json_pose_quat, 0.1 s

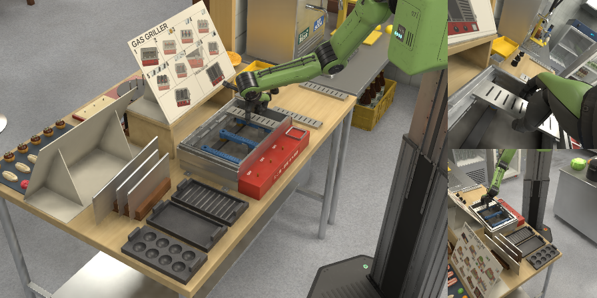R 330 -473 913, 6 -8 -100, -82 -58 0, 54, tips 14 13 124, 24 81 125, 7 81 125, -10 42 59. Base. Camera 1013 1046 2008, -28 -75 -60, -94 35 0
{"arm": {"position": [0.330, -0.473, 0.913], "rotation": [0.022, 0.887, -0.459, 0.044], "gripper": 0.054, "thumb": [0.014, 0.013, 0.124], "index": [0.024, 0.081, 0.125], "middle": [0.007, 0.081, 0.125], "ring": [-0.010, 0.042, 0.059]}, "base": [0.000, 0.000, 0.000]}

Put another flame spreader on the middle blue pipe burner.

{"arm": {"rotation": [0.023, 0.887, -0.459, 0.044], "gripper": 0.056, "thumb": [0.014, 0.012, 0.124], "index": [0.024, 0.082, 0.125], "middle": [0.007, 0.083, 0.125], "ring": [-0.010, 0.041, 0.065]}}
